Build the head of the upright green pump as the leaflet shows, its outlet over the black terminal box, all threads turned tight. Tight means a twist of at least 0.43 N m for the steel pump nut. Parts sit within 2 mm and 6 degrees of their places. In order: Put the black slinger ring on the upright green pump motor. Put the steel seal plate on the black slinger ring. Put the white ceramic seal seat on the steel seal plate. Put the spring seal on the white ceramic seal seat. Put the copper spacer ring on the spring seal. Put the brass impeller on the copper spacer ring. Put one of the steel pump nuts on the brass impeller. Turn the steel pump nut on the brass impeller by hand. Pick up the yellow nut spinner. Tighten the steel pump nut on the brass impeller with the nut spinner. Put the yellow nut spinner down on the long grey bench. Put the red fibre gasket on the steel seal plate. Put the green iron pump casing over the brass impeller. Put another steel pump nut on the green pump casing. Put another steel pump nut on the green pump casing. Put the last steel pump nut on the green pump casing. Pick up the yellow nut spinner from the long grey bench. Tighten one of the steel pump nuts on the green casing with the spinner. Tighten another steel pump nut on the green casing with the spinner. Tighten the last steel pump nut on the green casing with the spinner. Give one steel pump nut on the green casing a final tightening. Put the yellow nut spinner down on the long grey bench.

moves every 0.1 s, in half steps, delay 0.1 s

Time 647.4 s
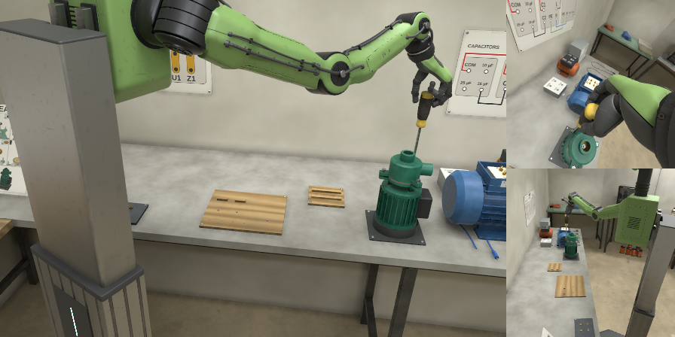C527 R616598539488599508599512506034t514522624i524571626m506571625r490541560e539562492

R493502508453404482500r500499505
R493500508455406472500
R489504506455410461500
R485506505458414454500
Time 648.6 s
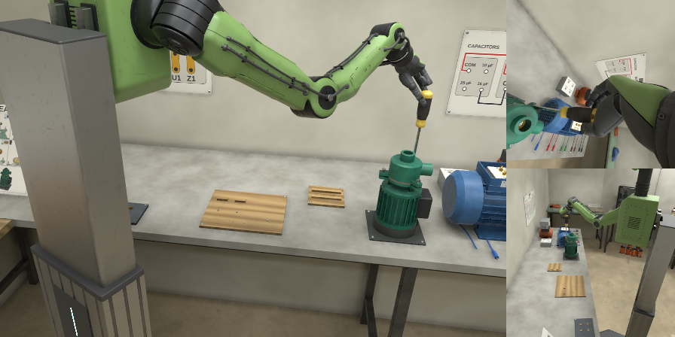C527 R615598540553578467542510590034t515522624i524571626m506571625r490540566e531580487

R500500500502502501500t500505500i499494500m500495500
R500500500501504503500
R502498501503508508500t500505500i500494500m500494500
R502498501506512513500t501505499i500497499m500498499
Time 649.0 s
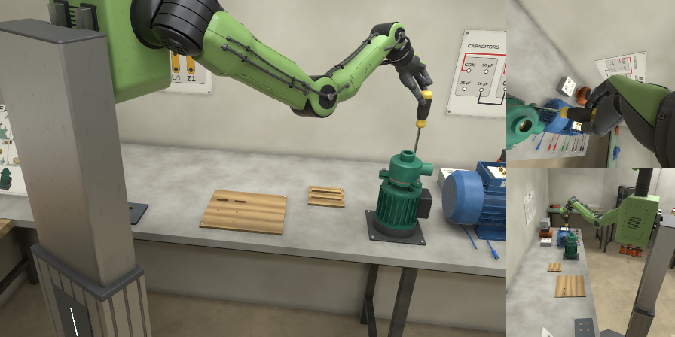C527 R615598540551579466544510589030t515523625i524568626m506568626r490540566e532580487

R506498502511524521500t501514497i499495498m500495498r500500498
R508498501516538530500t502521494i499492497m499492496r500500497
R510498497527556536500t502522493i499491497m499491496
R510498495534570539500i499490498m500490497r500500497
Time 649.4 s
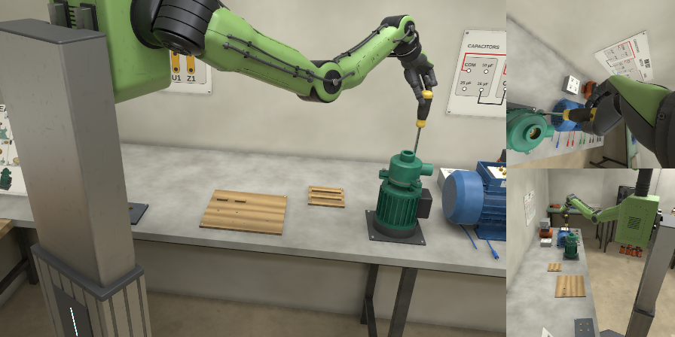C527 R616598540529590466560511579027t515525624i524566625m506568625r490540563e534573491

R511498494540580535500t502520494r500500497
R509498493541584528500
R505500493542584520500r500500497
R503502493543586512500
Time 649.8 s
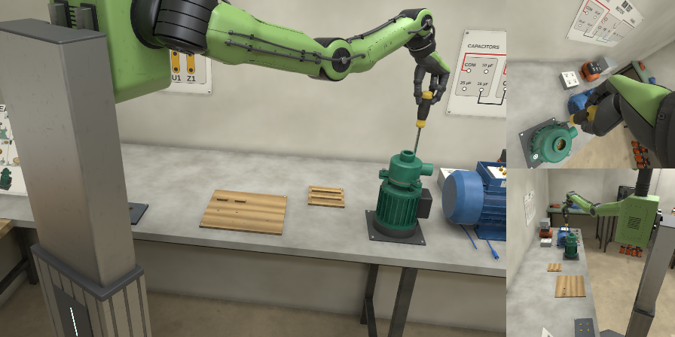C527 R616598539492599488592512537026t515525624i524566626m506568625r490540560e539561493

R499502491545586505500t501519495i498492497m500491498r500501497
R497502490548586499500t501521494i498491497m499490497
R494504493553580490500
R492506493558572484500t503521494r500501499
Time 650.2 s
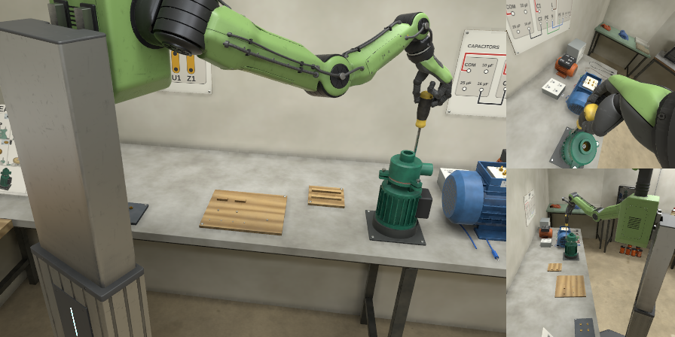C527 R616598538498595531596510475026t514526624i524565625m505568624r490541557e537573486

R491506495556554477500
R493508497547534477500
R493506502529516485500
hold
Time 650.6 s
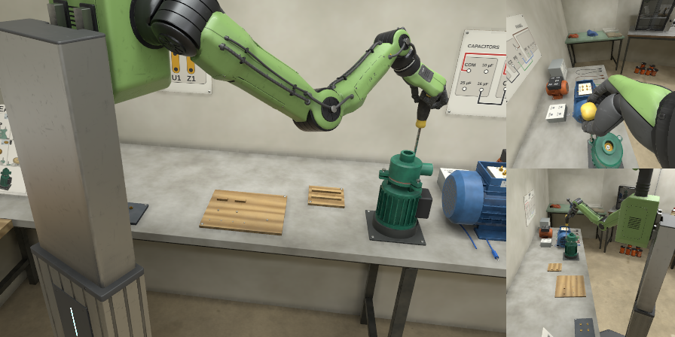C527 R616598537522580556587509452026t514526624i524565626m505568624r490542556e533584477

hold
hold
R500502506499498502500t503516496i499493498m501493499r500501500
R502502507494496504500t501505499i500498499m500497500
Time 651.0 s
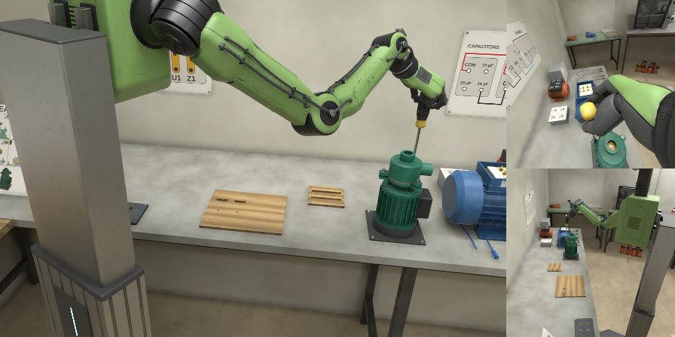C527 R616598537523579557587510451026t514526624i524566626m505568624r490542556e532586475

R503500510486490510500t500499500i500501500m500501500r500499500
R505498510475482514500t500498500i499502500m499502500r500499500
R506498513461466519500t500498500i499503500m500503500
R508496514449448521500
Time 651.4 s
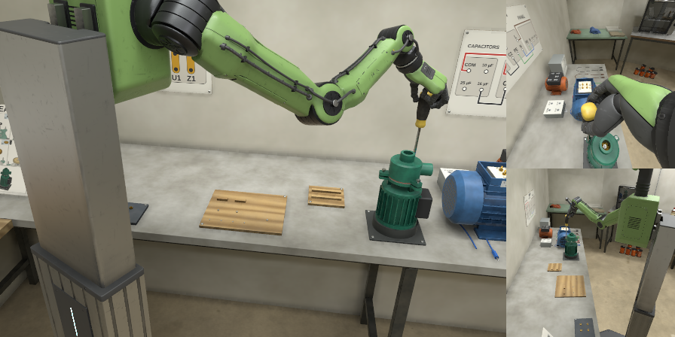C527 R616598538512588547590510458030t514523624i524568626m505569624r490542556e534582479

R506494513444428517500m500502500
R505494510445414509500i500503500m500500501r500499503
R501496509449406500500t501500500m501500501r500499505
R496498509452404492500r500500506
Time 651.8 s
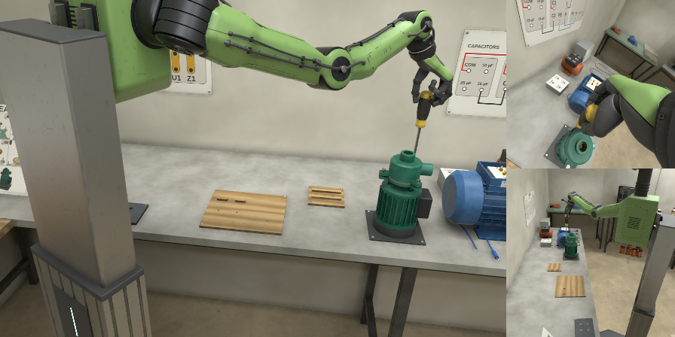C527 R616598539488599503598512514034t514522624i524571626m505571625r490541559e539562492

R492502510453402482500r500499506
R492502510453404471500
R489504506455408461500i500499500r500499503
R486504503458416454500
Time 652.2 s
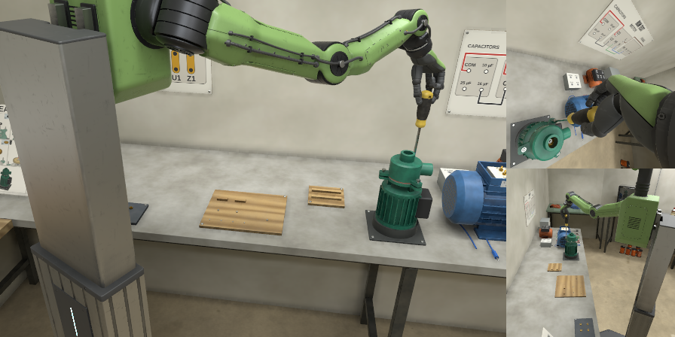C527 R616598540511595472575511565034t515522624i524572626m506571625r490540565e538563494

R485506501466432455500
R489504500478452462500
R496502500489476479500
R500502500497492492500
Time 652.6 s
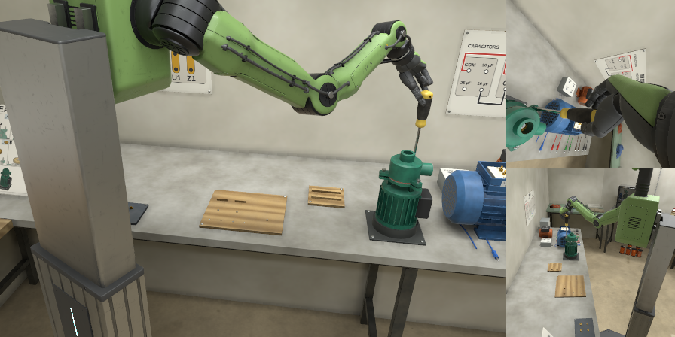C527 R615598540551579467544509590034t515522624i524571626m506571625r490540566e532579488

hold
hold
hold
hold
Rt500505500i500494500m500495500
